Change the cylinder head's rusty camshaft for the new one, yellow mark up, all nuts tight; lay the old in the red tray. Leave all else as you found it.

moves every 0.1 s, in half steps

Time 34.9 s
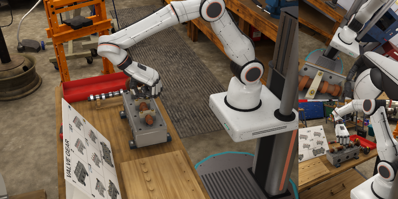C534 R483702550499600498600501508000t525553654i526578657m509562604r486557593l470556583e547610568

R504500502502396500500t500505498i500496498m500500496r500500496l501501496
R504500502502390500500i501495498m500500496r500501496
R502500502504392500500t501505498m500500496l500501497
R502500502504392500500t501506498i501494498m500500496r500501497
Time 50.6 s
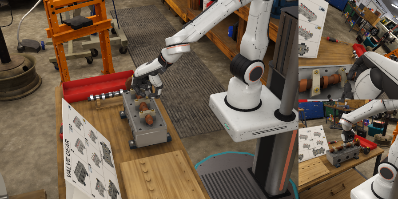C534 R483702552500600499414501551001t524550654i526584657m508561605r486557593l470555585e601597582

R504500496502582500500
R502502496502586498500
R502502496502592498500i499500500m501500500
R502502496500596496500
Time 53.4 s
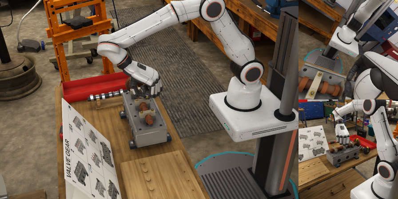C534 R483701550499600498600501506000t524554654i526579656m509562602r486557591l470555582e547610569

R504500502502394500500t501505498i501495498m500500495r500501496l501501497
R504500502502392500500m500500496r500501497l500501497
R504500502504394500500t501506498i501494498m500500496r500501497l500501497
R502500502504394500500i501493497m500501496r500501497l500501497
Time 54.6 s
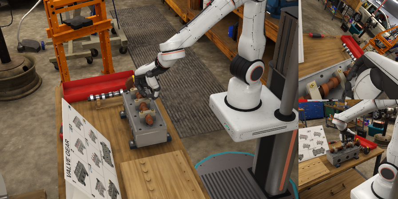C534 R483702552502600500424501565000t524554655i526579657m509564591r486560581l469559574e592597578

R498500502500418502500
R498500500498426502500
R498500500498436502500
R498500500498448502500
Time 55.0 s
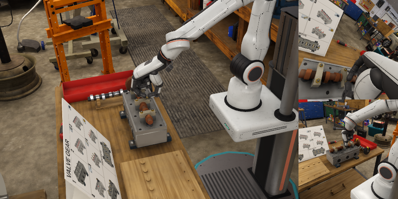C534 R483701552501600501401501517000t524554655i526578657m509564590r486561580l469559572e604598583

R500500500498454502500
R500500500498458502500
R500500500498464502500
R502502500500466502500
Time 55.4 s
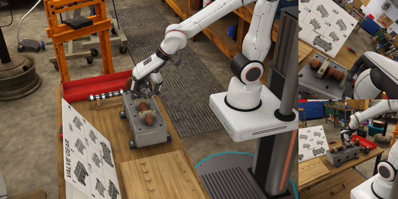C534 R482701552500600501401500486000t524554655i526578657m509564590r486561580l469559572e607598582

R502502500500468502500
R502502500498478500500
hold
hold
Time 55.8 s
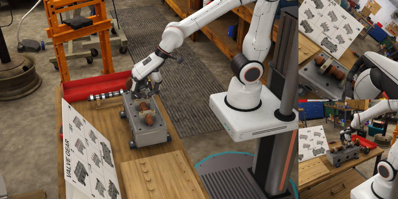C534 R482701552500600500404500473000t524554655i526578657m509564590r486561580l469559572e607598581

hold
R502502498500486500500
R500500498502472500500t501509496i501492497m500500499l500501500
R500500498500464500500t501508496i501493497
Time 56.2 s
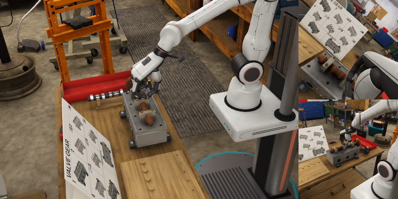C534 R482701552499600501408500460000t524554655i526578657m509564589r486561580l469559572e606598580

R500500498500460500500
R500502500500456498500i501494497
R500500500500452498500t502507496
R500500498498444500500
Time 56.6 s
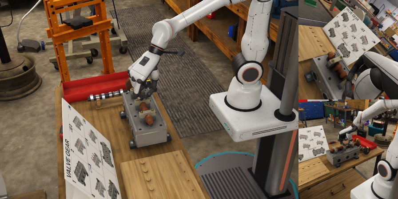C534 R482701552499600501428500431000t524554655i526578657m509564589r486561580l468560572e599597579

R500500498498434500500
R502500498500428498500
R502502498500424498500
R502500498500422496500
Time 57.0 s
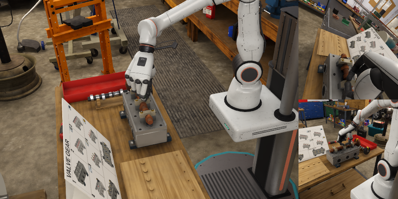C534 R481701551497600500476500403000t524553655i526578657m509564589r486561580l468560572e584597579

R502500498500422496500
R502500498500422496500
R502500498500422496500
R502500498502430496500
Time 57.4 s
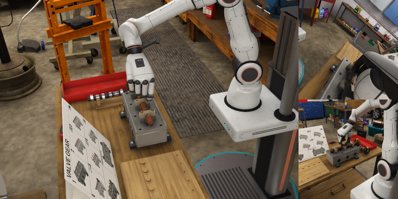C534 R482701550497600499534500406000t525553655i526578657m509564589r486561580l468560572e566601580

R502498500502454496500
R502496500502478498500i501496498
R502494500502492498500
R504494502
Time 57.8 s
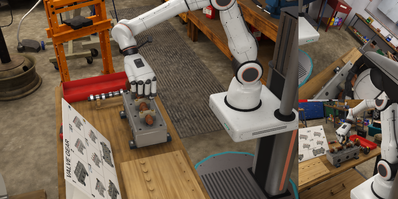C534 R482700550499600499549500413000t525558652i527575656m509564589r486561580l468560572e560603578

R502492502t500505499i501495498
R502492502
hold
Rt500504499i500495498
hold
Ri501495498
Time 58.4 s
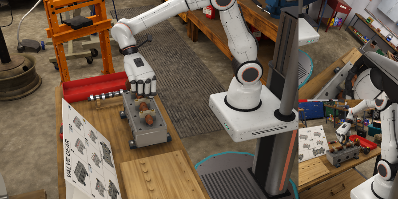C534 R482699550499600499548500413000t525558653i526575656m509564589r486561580l468560572e560603578

R502492500t500501499i500498498m500500503r500499502l501499502
R502488502500506500500t500495500i500505499m500498510r500498506l501499504
R500486504500534500500t500491501i499509500m500498508r500497511l502495508
R500488506500566500500m500499512r500498507l501497509
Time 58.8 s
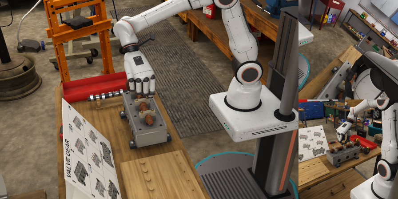C534 R481697551500600500532500405000t525552654i526581656m509562597r486558588l470556578e562602579

R502488506500584500500i499505501
R504490506500590502500m500500507r500500503l500501504
R504490506500592504500l501500502
R504490508500590504500r500500503
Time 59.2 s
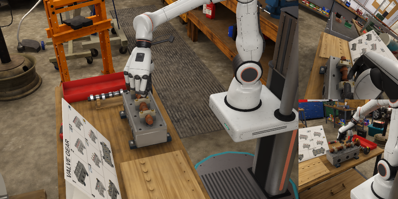C534 R482696552502600501465501406002t525549655i525584657m510562605r486558592l470556584e581598579

R504490508500582506500r500499502
R502492504500572506500
R502492504500564504500r500500501
R502494504500556504500t500501500
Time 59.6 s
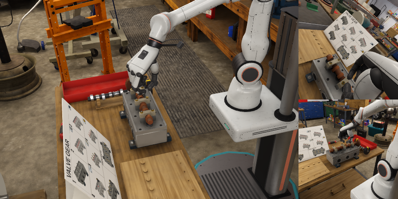C534 R482695553501600499423501437002t525549655i525584657m510562605r486557593l470556584e599597579

R504494504502552504500
R504494502502548502500
R502494500502542502500
R500496500502538502500
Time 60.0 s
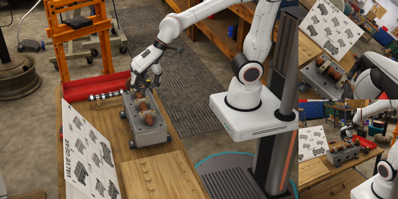C534 R483694554501600499405501467001t525550654i525584657m510562605r486557594l470556584e609598580

R500496502502526502500
R500498502502510502500
hold
hold
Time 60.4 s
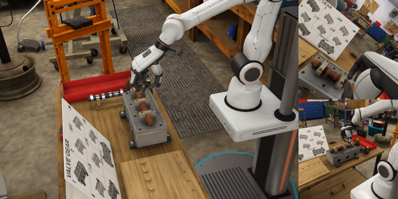C534 R482694554500600500403500475001t525550654i525584657m510562605r486557594l470556584e610599581

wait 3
R500500500
hold
hold
R500514496500510500500
R500530490500518500500
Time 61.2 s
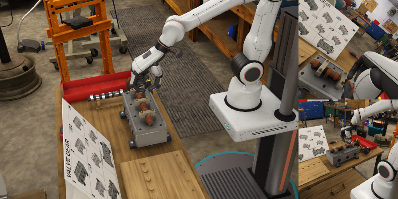C534 R482696553500600500402500480001t525550654i525584657m510562605r486557593l470556584e610598582

R500532490500516502500
R500524494500510502500
R500516498
R502512500
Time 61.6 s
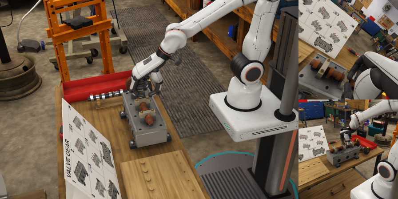C534 R482701552500600500401500486001t525550654i525584657m510562605r486557594l470556584e608598582

R502506502
hold
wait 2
R500500500t500504500i501496500
hold
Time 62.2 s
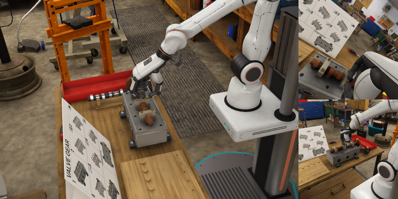C534 R482702552499600500401500486001t525550654i526584657m509562605r486557594l470556584e608598582

Ri500496500
Rt500503500i500496500
Rt500498500i500496500
Ri501495500
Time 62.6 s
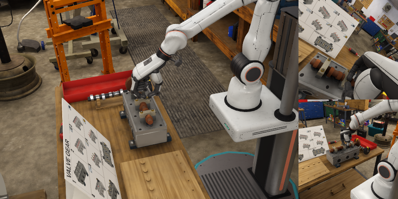C534 R482702552499600500401499486000t525553655i526579657m510562605r486557594l470556584e608598582

Rt500503498i500497498m499500499r500500499
Rm499500496r500500497l500500497
Rt500506498i500496497r500500496
Ri501495498m500500495r500500496l500500496
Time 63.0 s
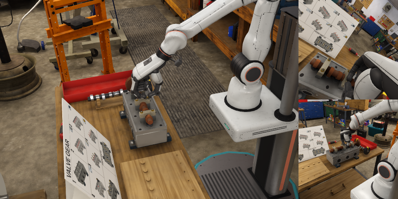C534 R482702552500600500401500486000t524553654i526578657m509562602r486557591l470556582e608598582

Rt501506498i501494497m500500495r500501496l501501497
Rr500501496l501501497
R500500502500492500500t501507497i501493496m500500496r500501496l501501497
R500500502500480498500t500505498i501495497m500500496r499501496l500501497
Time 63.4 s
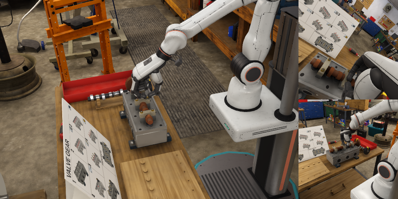C534 R482701552499600500401500484000t525553654i526578657m509562597r486558586l470557578e608598582

R500500502500470498500i501494497m500500496r499501496l500501497
R500500502498466500500t500507497i501493496m500500496r499501496l500501497
R500500502498466500500t501508497i502492496m500501496r500501497l500501497
R500500502498464500500t501509496i502491495r500501497l500501497
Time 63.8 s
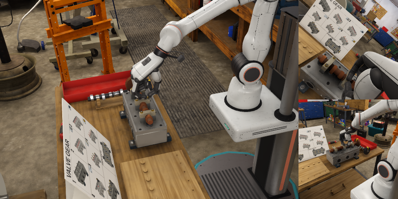C534 R482701552500600500408500461000t524554654i526579657m509562592r486559582l469558574e605598580

R498500500498462500500t501510495i502490494m500501497r500502498
R498500500498462500500i502489494m500501498
R498500500498462500500t501511495r499502499
R500500502498462500500
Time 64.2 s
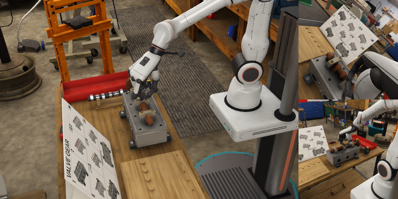C534 R482701551499600500423500436000t525554654i527579657m509564589r486560580l469559572e599597579

R500500500500462500500
R500500500500462498500
R500502500498462498500
R498502500498462498500
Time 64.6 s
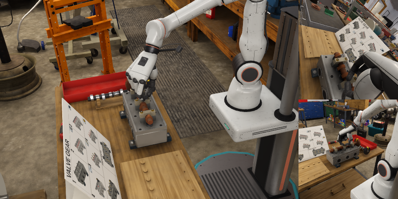C534 R482701551499600500445499416000t525554655i527579657m509564589r485561579l469559572e591597579

R500502500500462498500
R500502500500462498500
R500502500500462498500
R500502500500462498500
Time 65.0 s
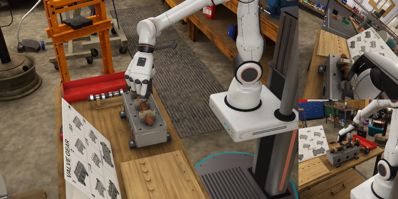C534 R482701551499600500472500404000t525554655i527579657m509564589r485561579l469559572e582598579

R500502500500462498500
R500502500500462498500
R500502500500462498500
R500502500500462498500
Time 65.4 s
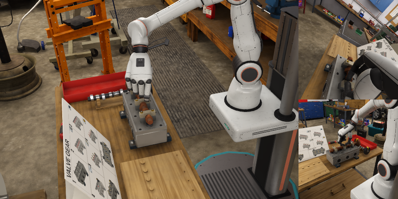C534 R482701551499600500501500400000t525554655i527579657m509564589r485561579l469559572e572599580

R500502500500466498500
R500502500500480498500
hold
hold
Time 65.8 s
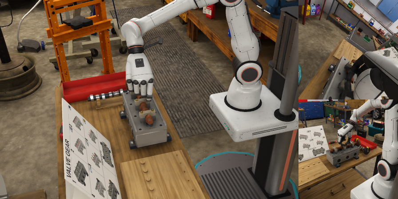C534 R482701551499600499517499401000t525554655i527579657m509564589r485561579l469559572e567601580

R500500500
hold
hold
R500498500
hold
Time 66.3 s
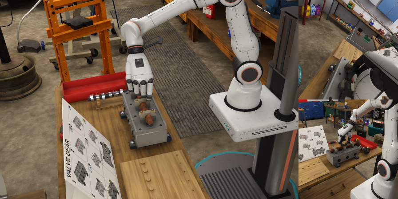C534 R482701551499600499517499401000t525554655i527578657m509564589r485561579l469559572e567601580

hold
hold
R500496500
hold
R500496500
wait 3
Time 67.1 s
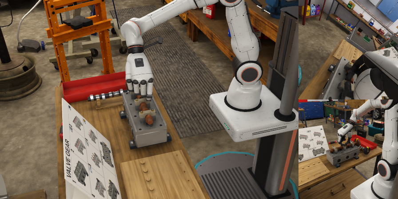C534 R482701551499600499517499401000t525554655i527578657m509564589r485561579l469559572e567601580

Rt501509495i501492495
R500496500t500508496i500493496
R500494500t500507497i500494497
R500492500t500506497
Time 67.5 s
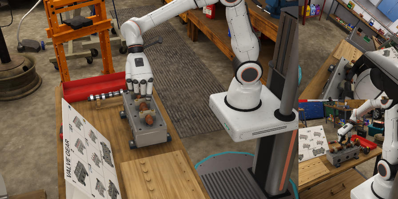C534 R482700551499600499517499401000t525554655i526578657m509564589r485561579l469559572e568601580

R500492500i501495497
R500492500t500505497
Rt500503498i500497498m500500501
Rt500502499i500498499m500499503r500499503l501499502
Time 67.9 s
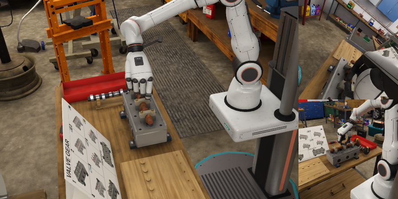C534 R481699551499600499517500401000t525554654i526579657m509564589r485561579l469559572e568600580

Rm500499505r500498504l501499504
Rm500499505r500498504
Rm500500504r500499503l501499503
hold
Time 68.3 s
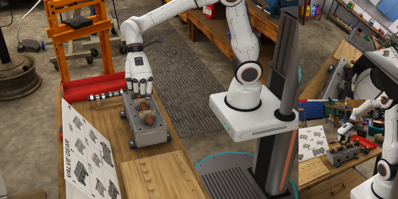C534 R481699551499600499516500401000t525554654i526579657m509562594r485559584l469558576e568600580

hold
R504498502
hold
hold
hold
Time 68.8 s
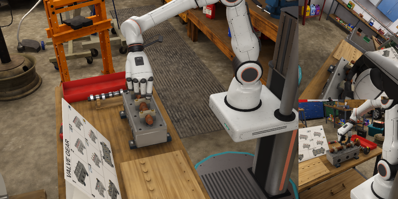C534 R482699551499600499516500401000t525554654i526579657m509563595r486559585l469557577e568600580

R496484496500502500500
R488468488500506500500
R466472466500516500500
R444486444500524500500m500500502r500500501l501500501
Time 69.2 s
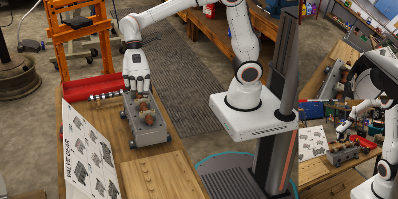C534 R478695547500600500510500401000t525554654i526579657m509563595r486559585l469557577e568600579

R432496430500530500500
R432500424500534502500
R452500414500536504500m500500501r500500501
R478500402498538504500m500500502l500500501
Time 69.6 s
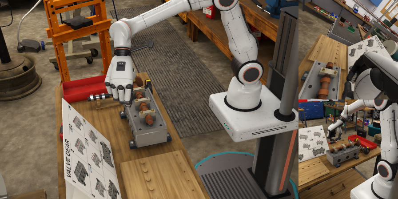C534 R464695530502600501486501401000t525554654i526579657m509562597r486559586l470557578e561603575

R508498400498536506500r500499501
R528498400498536506500r500499501
R540502402498536506500
R546512408498536506500
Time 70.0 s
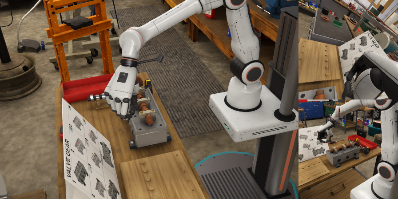C534 R468695508502600501460502409000t525554654i526579657m509562598r486558587l469557579e569600571

R556534426496536504500
R566556450496534504500
R568568466498534504500
R568570474498532504500
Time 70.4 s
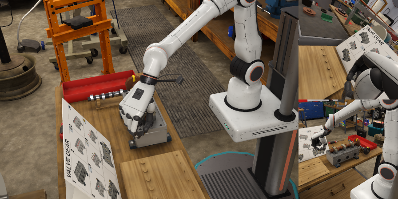C534 R481707495501600500437501423000t525554654i526579657m509562598r486558587l469557579e578598570

R558562482498526502500
R550552486500522502500
R540542486500518502500
R536536488500514500500m500500501r500500501l501499501
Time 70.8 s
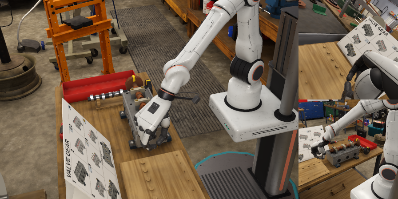C534 R491719491500600500424500435000t525554654i526579657m509562598r486558587l469557579e581598570

R530532492500512500500
R526528492500512500500
R524526492500512500500
R522528492500510500500
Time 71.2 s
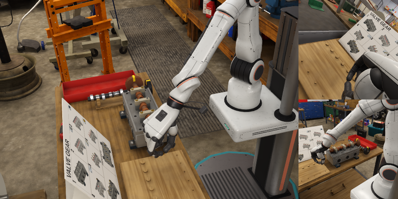C534 R497725489500600500418500442000t525554654i526579657m509562599r486558588l470556580e581598568

R520530494498508500500
R516534496500508500500
R512534498500506500500
R508530500
